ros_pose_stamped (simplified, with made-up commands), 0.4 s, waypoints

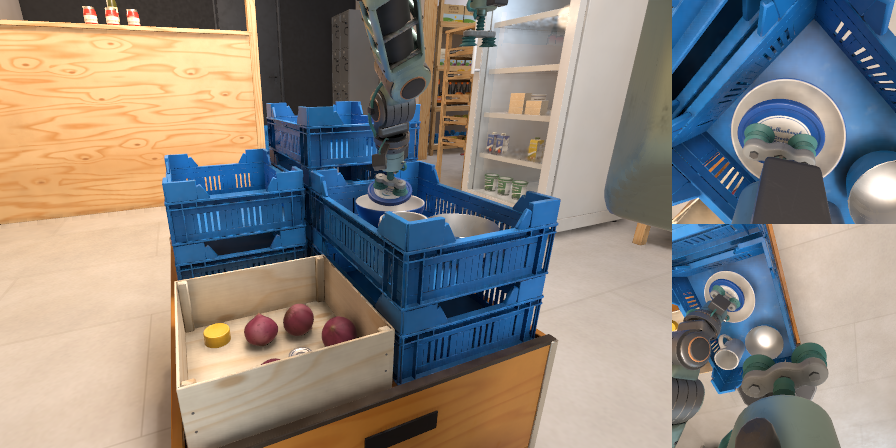R 624 -215 895, 0 0 -100, 0 -100 0, 40. L 687 -70 615, 32 -20 -93, -83 -52 -17, 0. Camera 4 342 816, 87 -36 -33, -39 -92 -1
right_pose: {position: {x: 0.6236, y: -0.2149, z: 0.8950}, orientation: {x: -1.000, y: 0.000, z: 0.000, w: 0.000}}
right_gripper: {position: 0.0400}
left_pose: {position: {x: 0.6871, y: -0.0704, z: 0.6147}, orientation: {x: 0.852, y: -0.487, z: 0.193, w: 0.009}}
left_gripper: {position: 0.0000}

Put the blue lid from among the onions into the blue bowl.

right_pose: {position: {x: 0.6239, y: -0.2150, z: 0.8947}, orientation: {x: -1.000, y: 0.000, z: 0.000, w: 0.000}}
left_pose: {position: {x: 0.6857, y: -0.0714, z: 0.5663}, orientation: {x: 0.852, y: -0.487, z: 0.194, w: 0.008}}
